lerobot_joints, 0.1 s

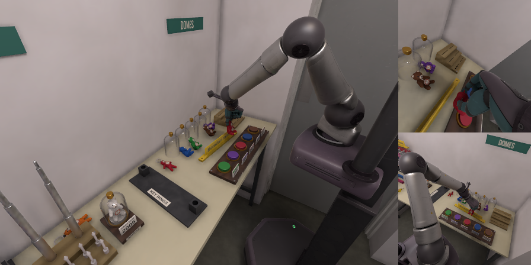R joints -62 46 -47 107 -13 39 111, 504 76 1000, 11 -1 -99, 28 -96 4, 9, tips 15 29 124, 16 62 125, 6 43 73, -10 40 65, -21 39 58. Torso joints 778. Base. Camera -43 797 1499, 62 -57 -54, -68 -73 0
{"j1.pos": -61.6, "j2.pos": 45.7, "j3.pos": -46.6, "j4.pos": 107.3, "j5.pos": -12.9, "j6.pos": 39.0, "j7.pos": 110.6, "grip.pos": 10, "thumb_x.pos": 15.5, "thumb_y.pos": 28.6, "thumb_z.pos": 124.3, "index_x.pos": 15.6, "index_y.pos": 62.2, "index_z.pos": 125.1, "middle_x.pos": 6.0, "middle_y.pos": 43.2, "middle_z.pos": 72.7, "ring_x.pos": -9.8, "ring_y.pos": 40.0, "ring_z.pos": 64.7, "little_x.pos": -21.0, "little_y.pos": 38.9, "little_z.pos": 58.3, "t1.pos": 778.1, "forward.pos": 0.0, "left.pos": 0.0, "turn_left.pos": 0.0}

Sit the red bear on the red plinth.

{"j1.pos": -71.7, "j2.pos": 46.1, "j3.pos": -53.1, "j4.pos": 120.6, "j5.pos": -15.2, "j6.pos": 23.8, "j7.pos": 121.8, "grip.pos": 8, "thumb_x.pos": 15.3, "thumb_y.pos": 29.2, "thumb_z.pos": 123.5, "index_x.pos": 15.5, "index_y.pos": 61.7, "index_z.pos": 124.7, "middle_x.pos": 6.0, "middle_y.pos": 43.2, "middle_z.pos": 72.5, "ring_x.pos": -9.9, "ring_y.pos": 40.1, "ring_z.pos": 64.5, "little_x.pos": -20.7, "little_y.pos": 38.9, "little_z.pos": 58.2, "t1.pos": 777.4, "forward.pos": 0.0, "left.pos": 0.0, "turn_left.pos": 0.0}
